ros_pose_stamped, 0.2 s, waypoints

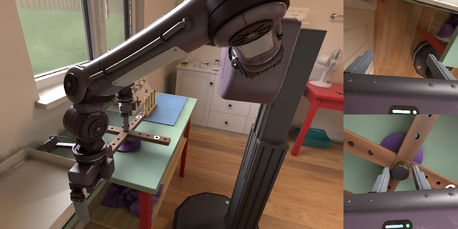R 515 40 107, 0 0 -100, 44 -90 0, 46. L 424 464 155, 0 0 -100, 0 -100 0, 110. Base. Camera 212 782 568, 11 -89 -45, -98 -16 7
right_pose: {position: {x: 0.5146, y: 0.0398, z: 0.1065}, orientation: {x: 0.975, y: 0.224, z: 0.002, w: 0.002}}
right_gripper: {position: 0.0462}
left_pose: {position: {x: 0.4236, y: 0.4638, z: 0.1551}, orientation: {x: 1.000, y: 0.000, z: -0.001, w: 0.001}}
left_gripper: {position: 0.1100}
base: {forward: 0.0000, left: 0.0000, turn_left: 0.000}

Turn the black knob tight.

right_pose: {position: {x: 0.5146, y: 0.0403, z: 0.1067}, orientation: {x: 0.907, y: 0.421, z: 0.001, w: 0.002}}
left_pose: {position: {x: 0.4236, y: 0.4636, z: 0.1552}, orientation: {x: 1.000, y: 0.000, z: -0.002, w: 0.001}}
